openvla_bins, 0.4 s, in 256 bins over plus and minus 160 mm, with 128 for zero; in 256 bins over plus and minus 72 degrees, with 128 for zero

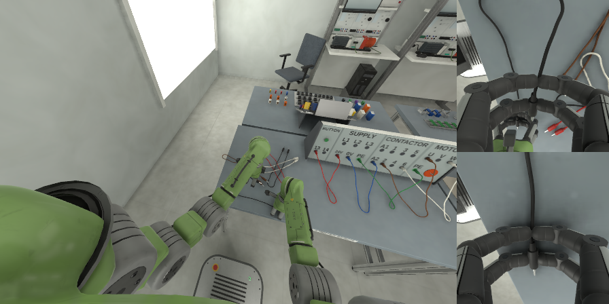R 256 305 804, 0 64 77, 47 -68 56, 0, tips 18 -8 128, 18 6 128, -18 12 128, -18 -11 128. L 120 144 783, 0 64 77, 43 -70 58, 0, tips 18 11 128, 18 -2 128, -18 -10 132, -18 12 133. Base. Head 14 50. Camera 1658, 0 -64 -77

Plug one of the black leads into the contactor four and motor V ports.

130 110 106 128 127 127 0 128 130 128 128 126 127 128 126 128 128 130 128 129 128 127 128 127 127 0 128 128 128 128 128 128 128 128 128 128 128 128 128 128 128 128 128
